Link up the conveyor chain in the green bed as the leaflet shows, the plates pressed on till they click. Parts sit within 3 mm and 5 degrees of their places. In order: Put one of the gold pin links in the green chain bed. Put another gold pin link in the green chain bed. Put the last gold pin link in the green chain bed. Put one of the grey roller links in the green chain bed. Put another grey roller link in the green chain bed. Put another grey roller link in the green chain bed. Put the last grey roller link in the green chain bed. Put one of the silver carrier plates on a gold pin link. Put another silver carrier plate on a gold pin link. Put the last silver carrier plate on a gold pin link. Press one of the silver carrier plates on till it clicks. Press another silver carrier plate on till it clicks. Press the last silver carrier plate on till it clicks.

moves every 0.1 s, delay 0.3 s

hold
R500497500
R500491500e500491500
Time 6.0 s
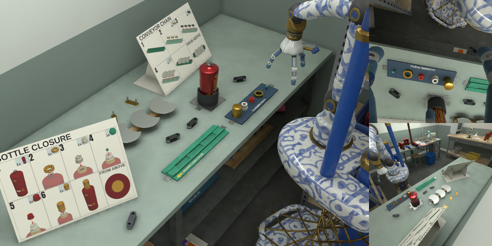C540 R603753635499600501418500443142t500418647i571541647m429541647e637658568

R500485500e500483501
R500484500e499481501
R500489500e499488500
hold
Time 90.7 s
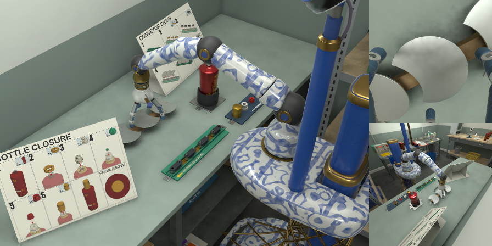C540 R456802621500600500401500512142t500421647i568539647m431540647e521703588

R500500500
hold
Rt500503500i497499500m502499500
Rt500508500i492496500m507496500
Rt500511499i489494500m509495499
Rt500510499i489494500m509495499
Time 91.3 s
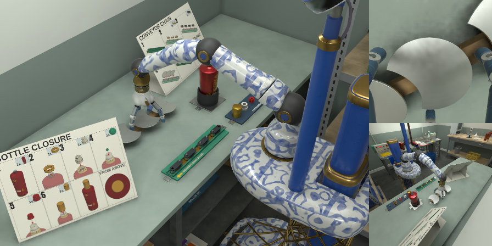C540 R456805621500600500401500512142t500421647i568539647m431540647e520705589

Rt500507499i489493500m509495499
Rt500494500i494496501m501499500
Rt500498502m505497502
Rt500503502i491495502m509495502
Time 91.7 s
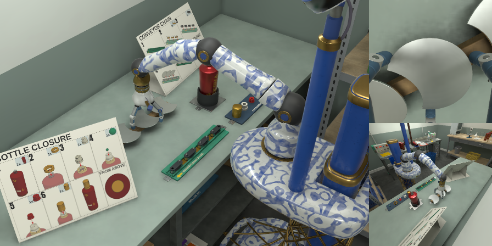C540 R456805621500600500401500512121t500432646i559535646m441534646e520705589

Rt500506502i489494502m511494502
R501496500t500508501i486492502m512493501
R502490500
R506481498i488493501
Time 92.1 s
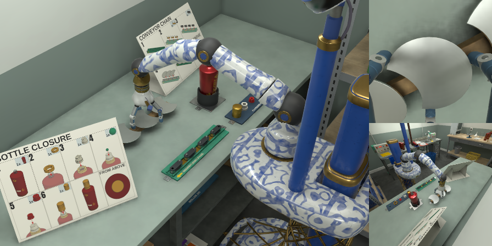C540 R456805621500600500401500512120t500430648i558534646m442533647e520705589

R514476496i488494501m512495501
R530477491
R544482487
R552487484
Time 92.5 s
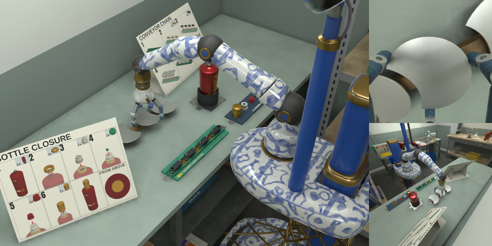C540 R457800621500600500401500512119t500430647i557532647m443532647e522701588

R553491485
R553494484
R553495484
R553496484
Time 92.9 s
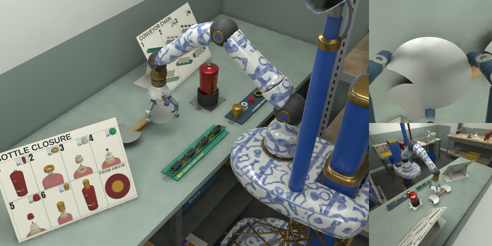C540 R475794616499600501401499512118t500430647i557533647m443532647e532684585

R553498484
R554501484499501499500
R552503485
R548505486499500499500
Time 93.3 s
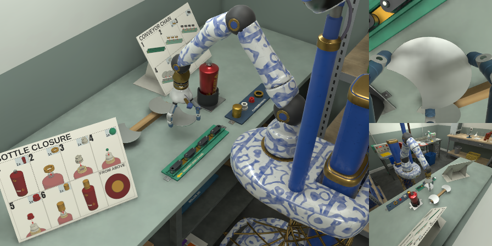C540 R497792609499600501401499512118t500430647i557533647m443532647e544671581

R542507487
R531510491
R520511494
R510508497
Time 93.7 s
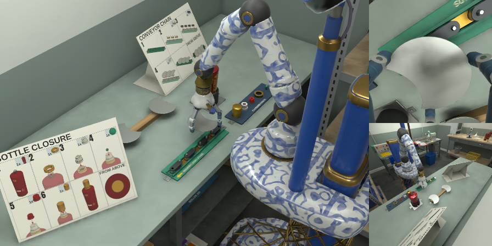C540 R518794603499600501401499513118t500430647i557533647m443532647e554664577

hold
hold
hold
R500502500
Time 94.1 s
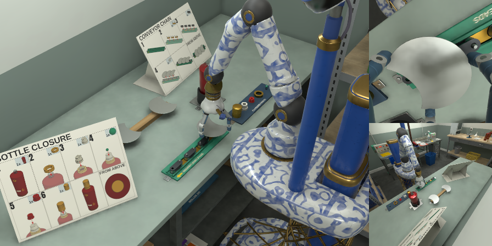C540 R526799601500600500401500513118t500430647i557533647m443532647e556663578

R501506500
R501507500
R500506500
R500505500
R500504500i489493501
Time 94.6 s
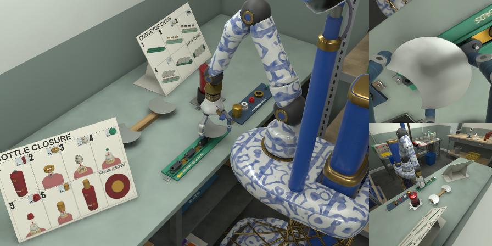C540 R526800601500600500401500513118t500430647i557533647m443532647e555664579

R500503500
hold
hold
hold
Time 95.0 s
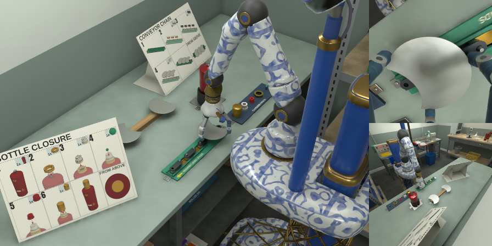C540 R526803601500600500401500513118t500430647i557533647m443532647e553666581

Rt500504501i494497501m506497501
Rt500501500i500500501m500500501
Rt500499500i501500500m499501500
R500500500t500498500i501501500m499501500
Rt500498500i501501500m499501500
Rt500497500i502501500m498501500
Rt500493500i508505500m492505500
Ri508505500m492505500
hold
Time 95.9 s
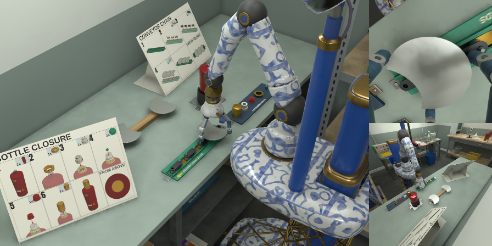C540 R526803601500600500401500513124t500427647i560534647m441534647e553666581

Ri506505499m497502500
Ri507505498
Rt500501499i508506497
R499496499i509506497
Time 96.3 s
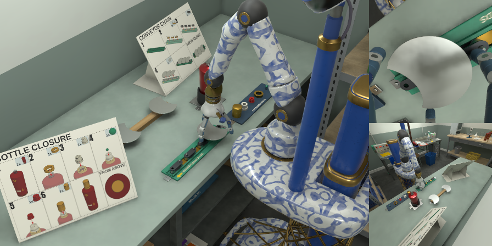C540 R526803601500600500401500513138t500420647i564536648m432539647e553666581

R499489499i509506496
R496482501i510506496
R491476506500499500500
R482477516i499499500
R471482525i496497501
